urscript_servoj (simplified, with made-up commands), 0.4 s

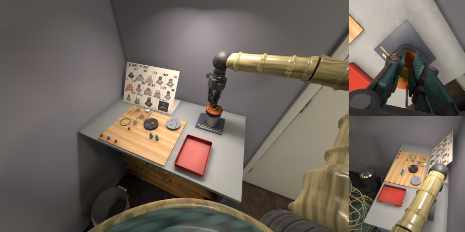R joints 120 61 59 106 -78 -83 42, 706 -387 1053, -1 -1 -100, -4 -100 1, 17. Torso joints 666. Base. Head -13 43. Camera 131 -20 1520, 71 -16 -68, -23 -97 0
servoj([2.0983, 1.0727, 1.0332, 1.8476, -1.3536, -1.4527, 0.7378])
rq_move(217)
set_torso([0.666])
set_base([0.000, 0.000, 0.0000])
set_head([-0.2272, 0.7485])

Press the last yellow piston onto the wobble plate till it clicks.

servoj([2.0806, 1.0714, 1.0135, 1.8530, -1.3704, -1.4176, 0.7419])
rq_move(234)
